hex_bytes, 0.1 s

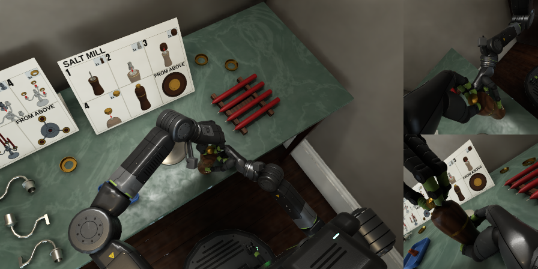R 75 994 352, -93 34 -16, -17 0 99, 38, tips 16 20 125, 24 72 125, 6 73 125, -10 43 56, -22 42 51. L 74 882 352, 0 100 0, -96 0 -29, 16, tips 20 -31 124, 24 -64 126, 6 -61 125, -10 -43 56, -22 -42 51. Base. Camera 1055, 5 91 41, 100 -6 0

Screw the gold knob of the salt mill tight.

800800800800800800C3C7E574984E80A8648207FD8448168008008008008008008068047FF8028007F8FB381D87A83980A7C28177FF7CA812800800800800800800800800800
